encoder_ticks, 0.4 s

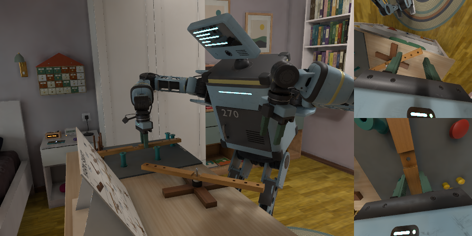R joints 132 68 -120 118 -89 75 69, 424 -341 75, 1 2 -100, -35 -94 -3, 32. L joints 116 65 -73 116 -70 100 -149, 407 285 228, -8 -20 -98, 41 89 -22, 56. Torso joints 431. Base. Camera 1213 634 482, -71 -67 -22, -68 73 -3
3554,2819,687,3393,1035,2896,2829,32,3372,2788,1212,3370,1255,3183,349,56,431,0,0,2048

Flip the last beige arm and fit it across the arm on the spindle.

3598,2881,758,3414,1173,2847,2737,23,3293,2692,1246,3223,1391,3010,388,56,430,0,0,2048
